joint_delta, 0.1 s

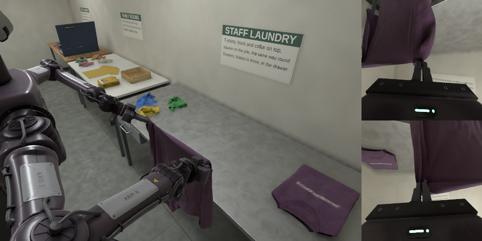R joints 90 99 -116 119 -9 -9 81, 521 -372 1123, 81 21 -55, -25 97 0, 4. L joints 82 59 -108 122 -10 -32 91, 535 74 1122, 70 -45 -55, 54 84 0, 4. Torso joints 902. Base. Camera 104 -755 1693, 53 66 -54, 77 -64 -4

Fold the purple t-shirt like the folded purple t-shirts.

R460463471472525487494496 L458468489465499485499496 B500500500
